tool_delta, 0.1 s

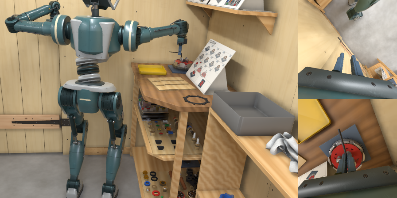R 263 426 2154, 1 100 0, 18 0 98, 4. L -625 353 2045, 0 100 0, -66 0 -75, 22. Base. Camera 1388, 3 35 94, 100 -7 0

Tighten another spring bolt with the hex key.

R499503500500500525496 L500500500 B500500500
